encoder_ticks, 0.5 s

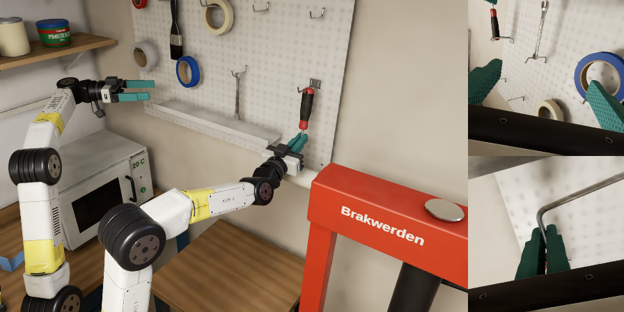R joints -55 9 -66 101 -25 -28 21, 753 -237 586, 99 1 17, 0 100 -5, 5. L joints 22 14 -17 62 87 90 -81, 625 284 664, 63 -78 0, 78 63 0, 110. Camera -159 -658 1100, 69 51 -51, 60 -80 0
1427,2150,1298,3193,1766,1725,2283,5,2296,2203,1852,2758,3038,3071,1126,110

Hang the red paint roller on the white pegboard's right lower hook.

1508,2227,1318,3176,1774,1614,2326,0,2296,2203,1852,2757,3038,3071,1126,110
